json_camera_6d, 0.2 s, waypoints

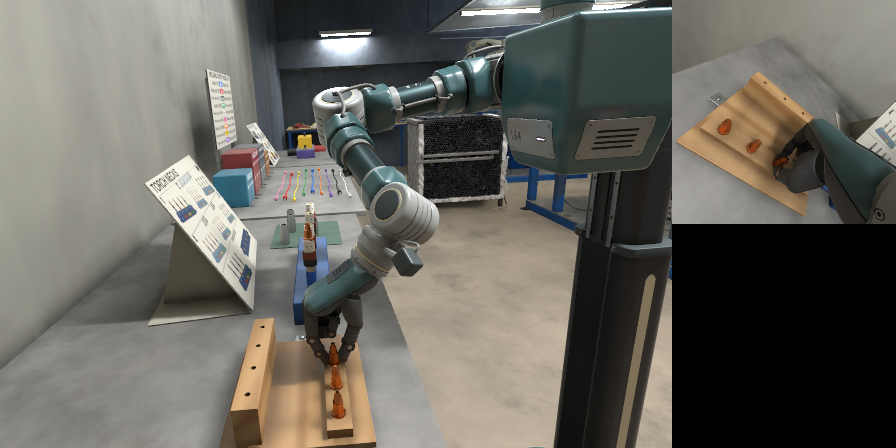R -3 185 584, 5 96 29, -100 6 -5, 0, tips 15 36 124, 16 59 125, 7 43 72, -10 40 64, -21 39 58. Base. Camera 1180, -5 -96 -29
{"arm": {"position": [-0.003, 0.185, 0.584], "rotation": [0.063, 0.285, -0.956, -0.997, 0.063, -0.047], "gripper": 0.000, "thumb": [0.015, 0.036, 0.124], "index": [0.016, 0.059, 0.125], "middle": [0.007, 0.043, 0.072], "ring": [-0.010, 0.040, 0.064], "little": [-0.021, 0.039, 0.058]}, "base": [0.000, 0.000, 0.000]}

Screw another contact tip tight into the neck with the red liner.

{"arm": {"position": [-0.004, 0.169, 0.583], "rotation": [0.068, 0.285, -0.956, -0.997, 0.065, -0.051], "gripper": 0.000, "thumb": [0.016, 0.043, 0.122], "index": [0.017, 0.053, 0.123], "middle": [0.007, 0.043, 0.069], "ring": [-0.010, 0.040, 0.061], "little": [-0.020, 0.039, 0.056]}, "base": [0.000, 0.000, 0.000]}
